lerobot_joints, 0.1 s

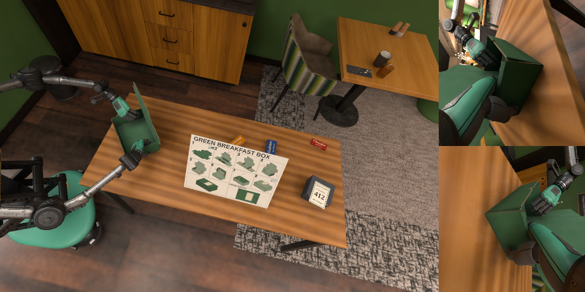R joints 69 23 -41 60 79 -66 -99, 712 -115 28, 58 7 -81, -19 98 -5, 4, tips 16 45 123, 21 64 124, 4 63 125, -12 61 120, -27 62 109. L joints 77 37 -66 73 90 -48 -81, 697 127 32, 59 1 -81, 3 100 3, 3, tips 15 -38 124, 20 -57 123, 5 -55 124, -12 -57 120, -28 -58 108. Torso joints 169. Base. Camera 756 -701 1065, 26 41 -87, 91 -40 9
{"right_j1.pos": 69.4, "right_j2.pos": 22.9, "right_j3.pos": -40.7, "right_j4.pos": 59.9, "right_j5.pos": 78.8, "right_j6.pos": -65.7, "right_j7.pos": -99.3, "right_grip.pos": 4, "right_thumb_x.pos": 16.2, "right_thumb_y.pos": 44.8, "right_thumb_z.pos": 122.9, "right_index_x.pos": 21.0, "right_index_y.pos": 64.4, "right_index_z.pos": 124.3, "right_middle_x.pos": 3.9, "right_middle_y.pos": 62.7, "right_middle_z.pos": 124.9, "right_ring_x.pos": -12.1, "right_ring_y.pos": 61.4, "right_ring_z.pos": 120.1, "right_little_x.pos": -27.2, "right_little_y.pos": 62.1, "right_little_z.pos": 109.2, "left_j1.pos": 77.3, "left_j2.pos": 37.2, "left_j3.pos": -65.5, "left_j4.pos": 73.5, "left_j5.pos": 89.7, "left_j6.pos": -47.7, "left_j7.pos": -81.4, "left_grip.pos": 4, "left_thumb_x.pos": 15.4, "left_thumb_y.pos": -38.0, "left_thumb_z.pos": 123.5, "left_index_x.pos": 20.2, "left_index_y.pos": -57.5, "left_index_z.pos": 123.3, "left_middle_x.pos": 5.4, "left_middle_y.pos": -55.4, "left_middle_z.pos": 123.7, "left_ring_x.pos": -12.2, "left_ring_y.pos": -57.3, "left_ring_z.pos": 119.8, "left_little_x.pos": -27.8, "left_little_y.pos": -58.3, "left_little_z.pos": 108.5, "t1.pos": 168.8, "forward.pos": 0.0, "left.pos": 0.0, "turn_left.pos": 0.0}

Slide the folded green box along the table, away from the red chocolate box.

{"right_j1.pos": 69.3, "right_j2.pos": 22.7, "right_j3.pos": -40.6, "right_j4.pos": 59.5, "right_j5.pos": 78.8, "right_j6.pos": -65.4, "right_j7.pos": -99.7, "right_grip.pos": 0, "right_thumb_x.pos": 18.5, "right_thumb_y.pos": 68.6, "right_thumb_z.pos": 110.9, "right_index_x.pos": 20.7, "right_index_y.pos": 56.5, "right_index_z.pos": 122.2, "right_middle_x.pos": 4.5, "right_middle_y.pos": 55.0, "right_middle_z.pos": 121.6, "right_ring_x.pos": -11.6, "right_ring_y.pos": 59.3, "right_ring_z.pos": 119.2, "right_little_x.pos": -27.6, "right_little_y.pos": 62.4, "right_little_z.pos": 109.2, "left_j1.pos": 77.2, "left_j2.pos": 36.7, "left_j3.pos": -65.8, "left_j4.pos": 72.9, "left_j5.pos": 89.8, "left_j6.pos": -47.7, "left_j7.pos": -81.5, "left_grip.pos": 0, "left_thumb_x.pos": 21.0, "left_thumb_y.pos": -63.7, "left_thumb_z.pos": 111.5, "left_index_x.pos": 20.0, "left_index_y.pos": -48.6, "left_index_z.pos": 119.9, "left_middle_x.pos": 4.6, "left_middle_y.pos": -44.2, "left_middle_z.pos": 117.8, "left_ring_x.pos": -12.6, "left_ring_y.pos": -56.6, "left_ring_z.pos": 119.3, "left_little_x.pos": -27.4, "left_little_y.pos": -58.6, "left_little_z.pos": 108.4, "t1.pos": 168.4, "forward.pos": -11.9, "left.pos": -46.8, "turn_left.pos": 2.4}
